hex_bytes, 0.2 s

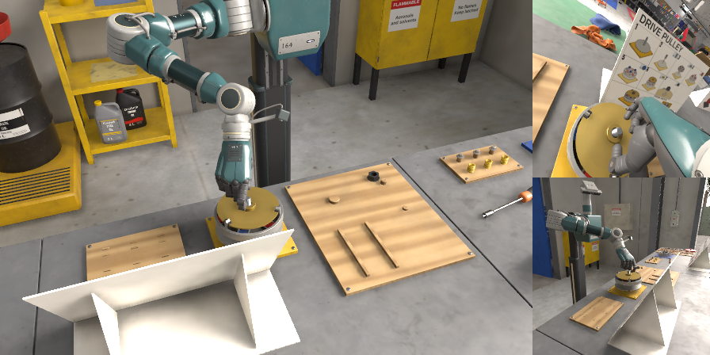R -66 690 805, 6 100 3, -11 3 -99, 31, tips 16 16 107, 16 79 108, 6 44 69, -10 41 61, -21 39 55. Base. Camera 1670, -2 62 79, 100 3 0

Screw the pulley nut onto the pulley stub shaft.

80D7F573B800800800ADF8008008007FF7F38018007F58208017FE80F800800800800800800
